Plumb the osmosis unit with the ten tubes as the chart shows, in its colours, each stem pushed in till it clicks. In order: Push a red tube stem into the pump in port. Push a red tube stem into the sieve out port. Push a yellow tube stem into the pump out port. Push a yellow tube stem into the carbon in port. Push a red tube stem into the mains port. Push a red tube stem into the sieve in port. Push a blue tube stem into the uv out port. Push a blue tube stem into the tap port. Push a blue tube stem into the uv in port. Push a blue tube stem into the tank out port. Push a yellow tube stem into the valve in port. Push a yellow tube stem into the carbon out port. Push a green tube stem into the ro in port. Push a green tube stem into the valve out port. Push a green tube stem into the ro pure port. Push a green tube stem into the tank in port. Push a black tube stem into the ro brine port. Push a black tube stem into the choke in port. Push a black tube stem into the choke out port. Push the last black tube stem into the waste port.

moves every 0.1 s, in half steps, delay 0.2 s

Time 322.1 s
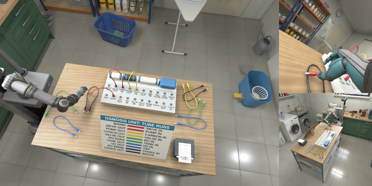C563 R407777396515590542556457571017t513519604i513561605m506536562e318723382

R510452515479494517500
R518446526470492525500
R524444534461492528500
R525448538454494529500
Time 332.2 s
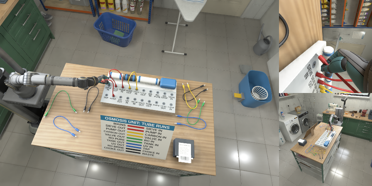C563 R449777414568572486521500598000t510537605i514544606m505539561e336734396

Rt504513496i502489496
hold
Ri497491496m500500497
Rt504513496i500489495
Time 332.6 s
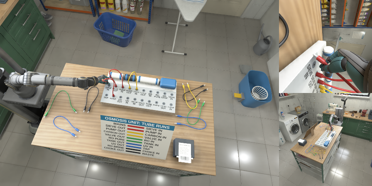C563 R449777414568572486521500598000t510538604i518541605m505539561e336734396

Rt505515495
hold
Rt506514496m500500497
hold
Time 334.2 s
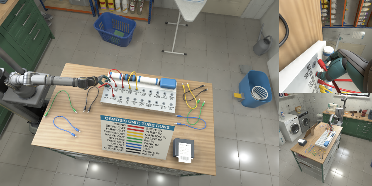C563 R449777414568572486521500598018t513518604i513561605m505537563e336734396

hold
hold
R498496499502500501500
R487492496512500503500
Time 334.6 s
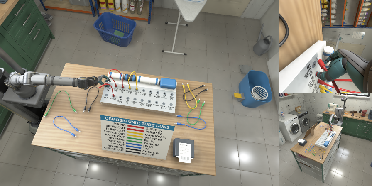C563 R449777414568572486521500598017t513518604i513560605m505536563e336734396

R474486495522502504500
R465482492529502506500
R463480492533502507500
R471484492537500510500
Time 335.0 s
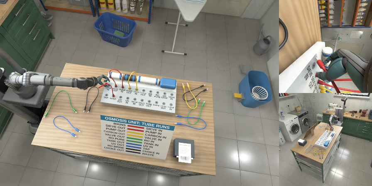C563 R446776414567574491521492597017t513518604i513560605m505536563e333732392

R479488492539500509500
R487492494539502509500
R487494494539502509500
R489494495538502511500
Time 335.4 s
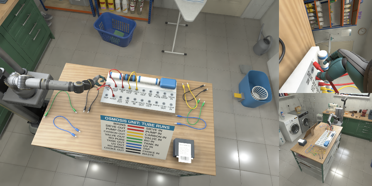C563 R441774413563578507523472593017t513518604i513560605m505536563e331733387

R489494495539500509500
R490494493539502509500
R487494494537502508500
R491496495525502507500
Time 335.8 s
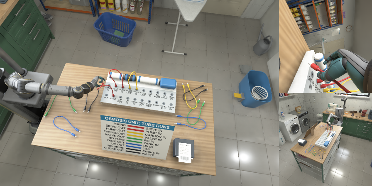C563 R439773413558577525526453584017t513518604i513560605m505536563e330736382

hold
hold
hold
hold
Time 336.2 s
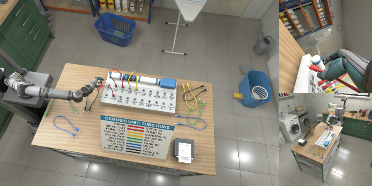C563 R438772412555575535529443577017t513518604i513560605m505536563e330737380

R481506501
R460516501
R440532500
R434544498
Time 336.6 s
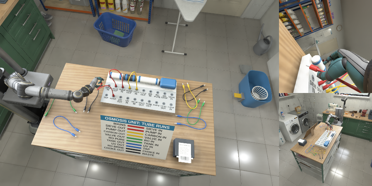C563 R437773413556575535529443577017t513518604i513560605m505536563e327736379

R437554497500498500500
R445554497
R459552497
R470546498
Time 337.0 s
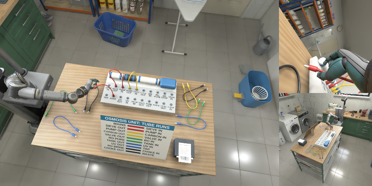C563 R425780412556575535529443577017t513518604i513560605m505536563e320733373

R470530498
R463512500503500503500
R458498503510508515500
R458492503519516528500
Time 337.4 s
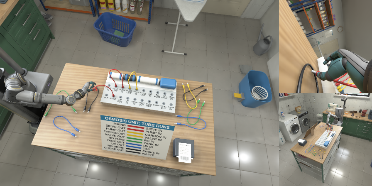C563 R419788412556575535529442577017t512518604i513560605m505536563e316734369

R462478493525522538500
R469462485526524541500
R486448477526522541500
R501448475523520536500
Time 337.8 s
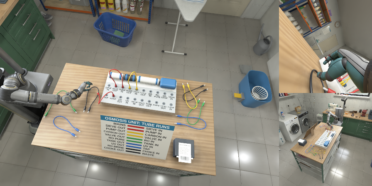C563 R412786412547579539545441566017t512518604i513560605m505536563e310727371

R508462479516512523500
R505480489509506511500
hold
hold
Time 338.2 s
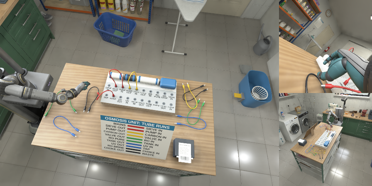C563 R411778408535582545563444553017t512518604i513560605m505536563e309722376

hold
hold
R515492485502496499500
R530482469504490499500
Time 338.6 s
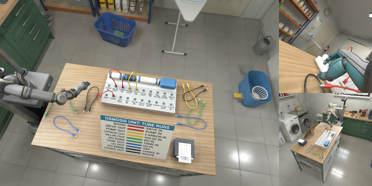C563 R411778408535582545564444553017t512518604i513560605m505536563e309722376

R548468449502482499500
R555456437495476496500
R550452433483468493500
R536458438473466492500
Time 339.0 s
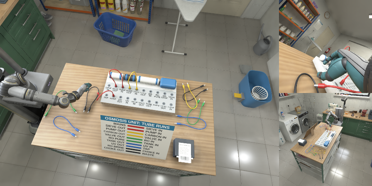C563 R417773401531581549558442558017t512518604i513560605m505536563e316728374

R522496460474472495500
R513532485482482497500
R508552502
R505546505
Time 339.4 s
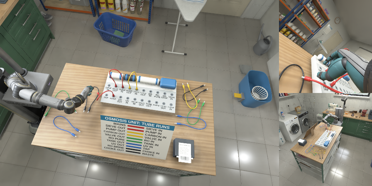C563 R422771393526587543544450575017t512518604i513560605m505536563e327738376

R503528503
hold
hold
hold
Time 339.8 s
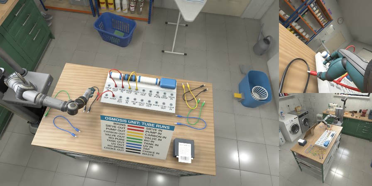C563 R423777394525587542543451575017t512518604i513560605m505536563e328740376

R505520512501496504500
R510542524502494509500
R517556530
R518552524
R517538515500498500500
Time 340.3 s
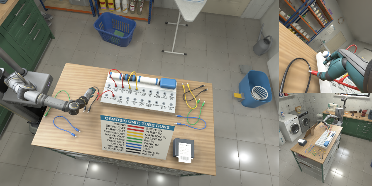C563 R424781396522587543543452576017t512518604i513560605m505536563e332744377

R517528507
R516516502
R513510499
hold
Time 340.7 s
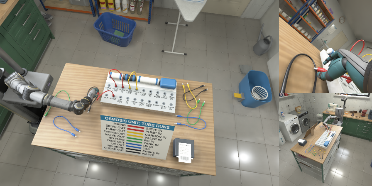C563 R427788399521588544542452577017t512518604i513560605m505536563e335750378

R502502499
hold
hold
hold
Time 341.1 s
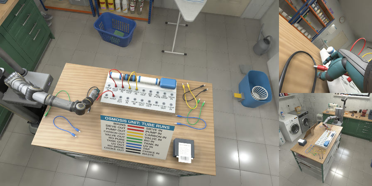C563 R428789399521588544542452577017t512518604i513560605m505536563e336751379

Rt500503500i499497500
R502500499t500505500i499495500
Rt500505500i500494500
Rt500505500i500494500
Rt500504500i501494500
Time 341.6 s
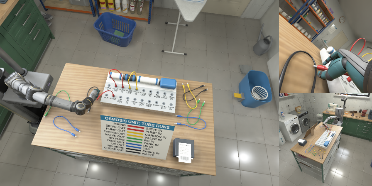C563 R429790399521588544542452577011t513522604i512556606m505536562e336752379

Rt500504500i501494500
Rt500504500i501494500
Ri500496500
Rt501508498i501491497m500500499
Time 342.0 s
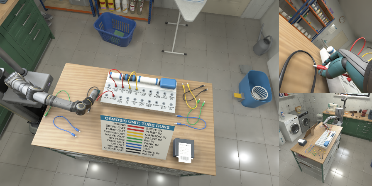C563 R429790399521588544542452577005t513526605i513550606m505536562e336752379

Rt502516494i503483492m500500497
Rt502523490i504477488
Ri504479489m500500497
Rt503523491i504478490m500500497
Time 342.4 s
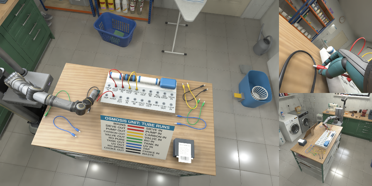C563 R429790399521588544542452577002t513527604i514548605m505537560e336752379

hold
Rm500500497
hold
hold
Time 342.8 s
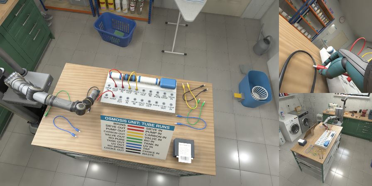C563 R429790399521588544542452577002t512528604i513548606m505537556e336752379

R498476499m500500498
R496452501498502499500
R494420507488500490500
R496406515476500481500m500501498
R506390523463498471500
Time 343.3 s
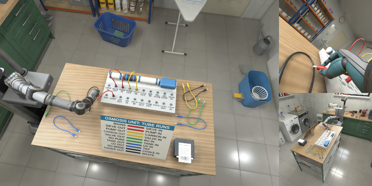C563 R428785399521588543543452577002t512528604i513548606m505537555e335747379

R519384528454500464500
R532384540450502463500
R543394554450504463500
R556418566451504467500
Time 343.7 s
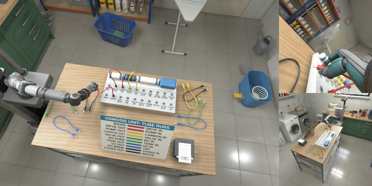C563 R431766402537590523535464587003t512528604i513548606m505538553e330733385

R564452568452504470500
R559514548454506472500
R546572521457506475500
R526602503466506480500
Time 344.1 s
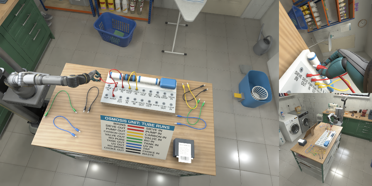C563 R441753412554584496531484594003t513528604i513548606m505538553e333730397

R515600500477504487500
R506578502488502492500
R502558501
R501534498
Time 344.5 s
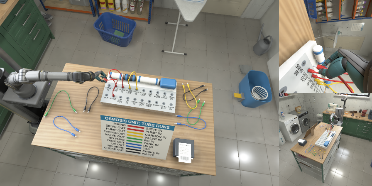C563 R446768414563575479533499594003t513528604i513548606m505538553e332728397

R499516498
hold
hold
hold
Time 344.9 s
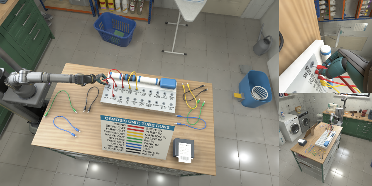C563 R446774413564574478533500594003t513528604i513548606m505538553e332729396

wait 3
R503502503
R507502506
R507504506
R503504503
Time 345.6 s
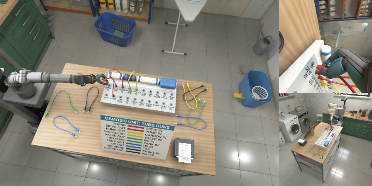C563 R447775414564574478533500594003t513528604i513548606m505538553e333730396

R502504501
R502504501
R504504501
R504504499
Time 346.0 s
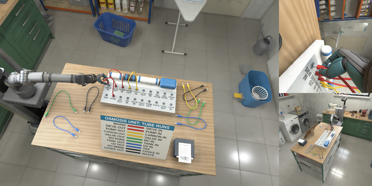C563 R447776415564574478533500594003t513528604i513548606m505538553e333730396

R504506499
R504506499
R502506501
hold
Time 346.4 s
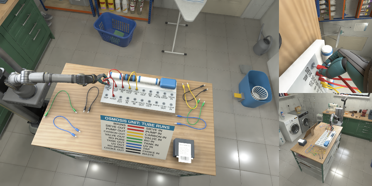C563 R448777415564574478533500594003t513528604i513548606m505538553e334731397

R493504502
R490504499
R495504496
R504500493
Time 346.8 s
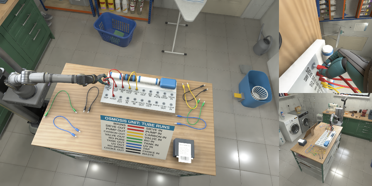C563 R448777415564574478533500594003t513528604i513548606m505538553e333731396

R510500494
R509502496
R504500499
R498500501
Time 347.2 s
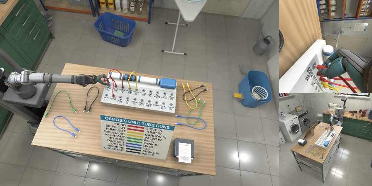C563 R448777414564574478533500594003t513528604i513548606m505538553e334732396

hold
hold
hold
R500500500
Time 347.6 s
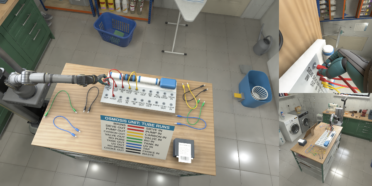C563 R448778414564574478533500594003t513528604i513548606m505538553e334731396

hold
hold
R501500498501500504500t503527488i506473486
R502502499503500511500t503528487i506472485
